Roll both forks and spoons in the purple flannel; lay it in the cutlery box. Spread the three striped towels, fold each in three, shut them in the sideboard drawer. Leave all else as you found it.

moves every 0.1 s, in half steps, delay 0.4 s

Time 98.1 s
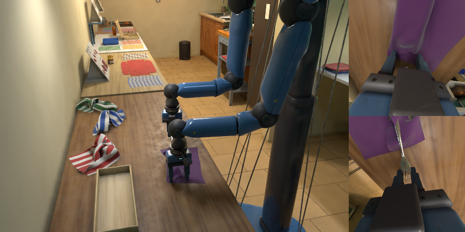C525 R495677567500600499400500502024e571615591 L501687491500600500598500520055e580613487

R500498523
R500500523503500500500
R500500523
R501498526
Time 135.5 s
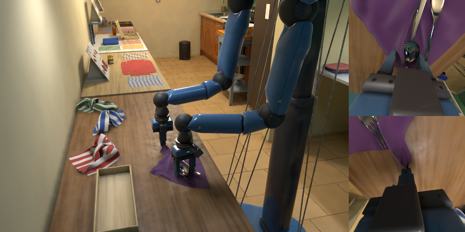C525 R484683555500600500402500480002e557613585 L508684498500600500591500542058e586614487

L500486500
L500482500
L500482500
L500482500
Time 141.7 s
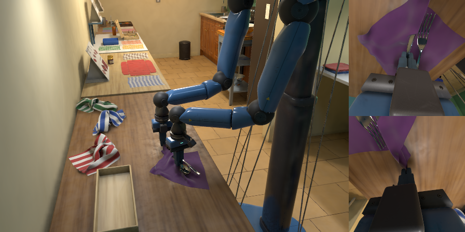C525 R484683555500600500402500480002e557613585 L502684515500600500589500546006e577613492

L506494489
L507496488
L507498488
L507498488
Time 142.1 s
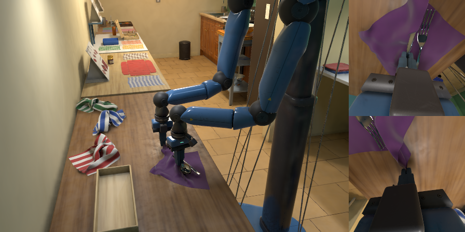C525 R484683555500600500402500480002e557613585 L503682513500600500589500546006e579613491

L507496488
L508498486
L508498486
L508498486
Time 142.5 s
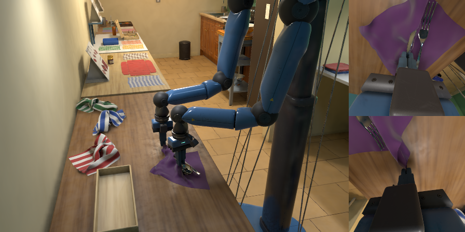C525 R484683555500600500402500480002e557613585 L504681511500600500589500546006e581613490

L509498484
L512500481
L513500480498500499505
L513500480
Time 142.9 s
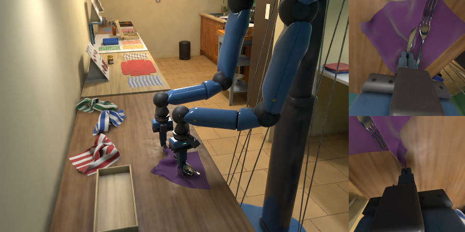C525 R484683554500600499402500480002e557613585 L505681508500600500589500546006e583614489

L514500478
L512498481
L510500483
L507500488
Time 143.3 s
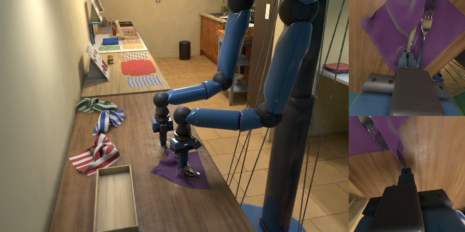C525 R484683554501600498402500480002e557613585 L506680505499600501589500546006e585614488

hold
hold
L501498498
hold
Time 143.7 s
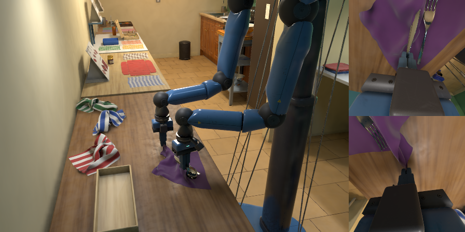C525 R484683554500600499402500480002e557613585 L508680502500600500589500546006e587614488

hold
hold
hold
hold
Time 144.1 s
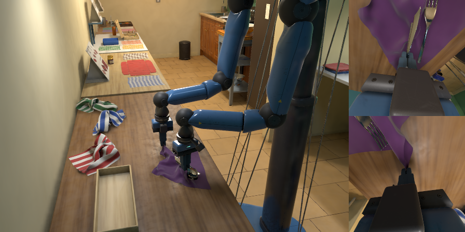C525 R484683555500600500402500480002e557613585 L509680501500600500589500546006e587614488

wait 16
L502500497
L504498495
L504496491
L508496486
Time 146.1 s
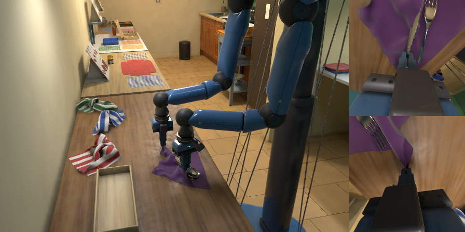C525 R484683555500600500402500480002e557613585 L508680501500600500589500546006e587614488

L512496481
L513496480
L511496478
L511496478
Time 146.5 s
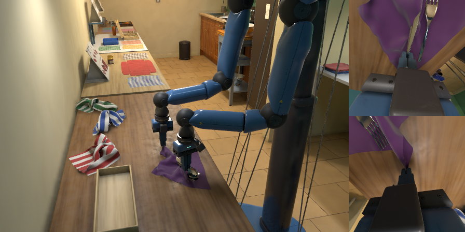C525 R484683555500600500402500480002e557613585 L509680500500600500589500546006e588614487

L511496476
L512496474
L511496476498500499500
L511496476498502499500
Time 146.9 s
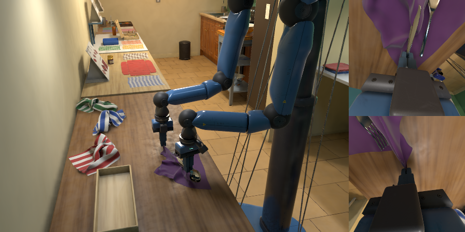C525 R484683554500600499402500480002e557613585 L511679496499600501589500545006e591614487

L510494477498504499500
L510494477498504499500
L510494477500506500500
L510496477
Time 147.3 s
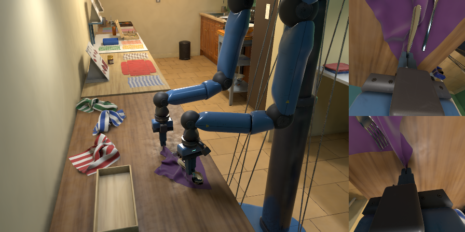C525 R484683554500600499402500480002e557613585 L513678491500600500589500545006e593615486

L508496476498504499500
L507494478498506499500
L506492479
L506494479500504500500
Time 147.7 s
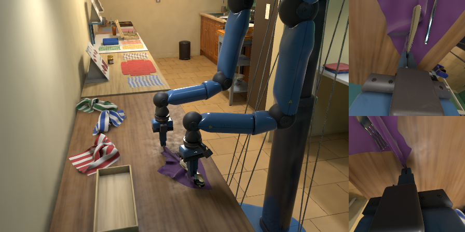C525 R484683555500600500402500480002e557613585 L515677486500600501591500542006e595615486

L504494481
L505494484499504502500
L504496488
L503498492
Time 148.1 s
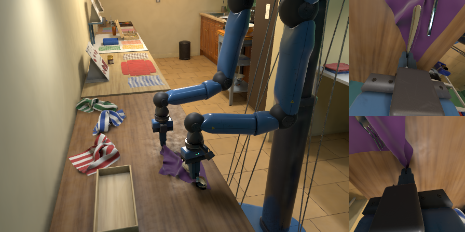C525 R484683555500600500402500480002e557613585 L516676481500600500592500539006e596615486

hold
hold
hold
L502500491500502500500
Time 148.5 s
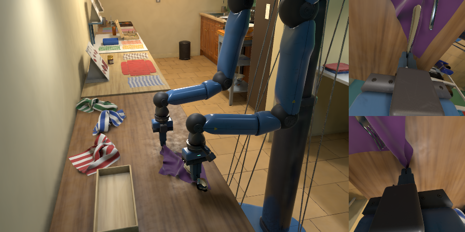C525 R484683555500600500402500480002e557613585 L517675478500600500593500537006e597615486

L502500477500504500500
L504498458500506500500
L506498442500508500500
L507500430498510499500
L507500425498512499500
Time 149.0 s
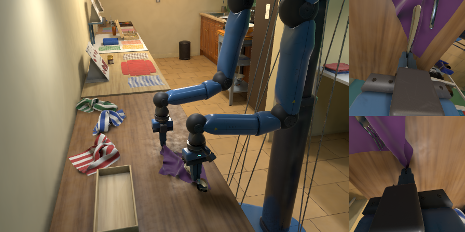C525 R484683555500600500402500480002e557613585 L517675477500600500593500536006e597615487

L504500428500512500500
L504502435500512500500
L504502441497510500500
L504504445497508500500
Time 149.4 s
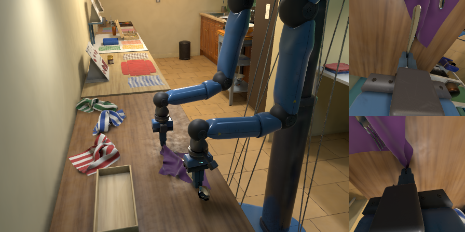C525 R484683555500600500402500480002e557613585 L519676465500600500595500530006e596615486

L502514451
L498522459
L500522477
L500520493
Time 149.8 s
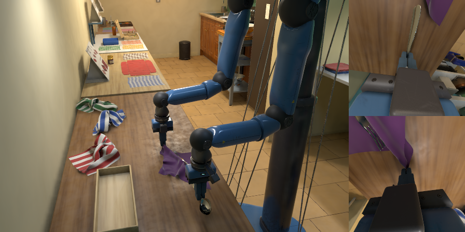C525 R484683555500600500402500480002e557613585 L519676450500600500598500522006e591614485

L500516500
L500512500
L500508500
hold
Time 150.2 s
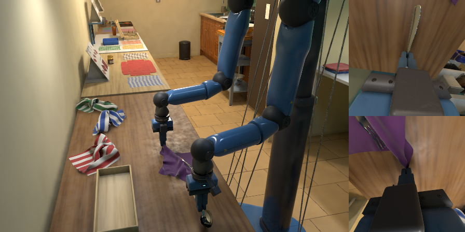C525 R484683555500600500402500480002e557613585 L519681441500600500598500520006e588614482

L500502500
hold
hold
hold
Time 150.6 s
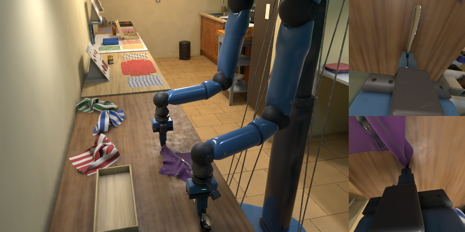C525 R484683555500600500402500480002e557613585 L519684441500600500598500520006e588614482

L502500501500500500529
hold
hold
hold
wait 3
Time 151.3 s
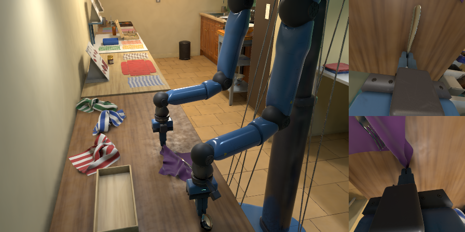C525 R484683555500600500402500480002e557613585 L519684441500600499598500520006e588614482

hold
hold
hold
hold
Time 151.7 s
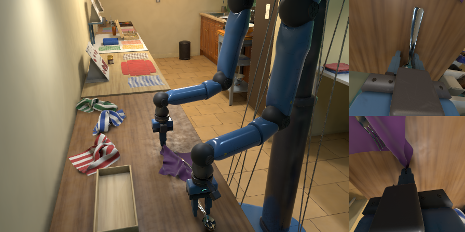C525 R484683555500600500402500480002e557613585 L520684441500600500598500520035e588614482

hold
L500492500500500500515
L500484500
L500476503
L499466504
L498466506500498500500
L497472510500492500500
L489482524501482498500
